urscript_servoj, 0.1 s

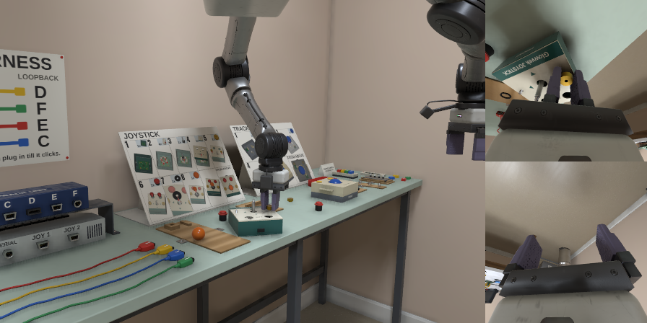R joints 59 -6 -88 50 62 -74 60, 537 87 247, 0 0 -100, 0 100 0, 94. L joints -17 50 -58 104 10 -53 -51, 91 289 65, 0 0 -100, 91 -41 0, 20. Torso joints 735. Base. Camera -45 -825 362, 5 99 -15, 100 -5 1
servoj([1.0223, -0.1010, -1.5375, 0.8784, 1.0825, -1.2991, 1.0398]) # right
rq_move(0) # right
servoj([-0.3006, 0.8682, -1.0057, 1.8149, 0.1786, -0.9218, -0.8881]) # left
rq_move(202) # left
set_torso([0.735])
set_base([0.000, 0.000, 0.0000])

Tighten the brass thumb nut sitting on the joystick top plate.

servoj([1.0227, -0.1005, -1.5370, 0.8785, 1.0832, -1.2994, 1.0389]) # right
servoj([-0.1794, 0.9067, -1.1746, 1.8145, 0.1738, -0.9070, -1.2358]) # left
rq_move(223) # left
set_base([0.000, 0.000, 0.0004])
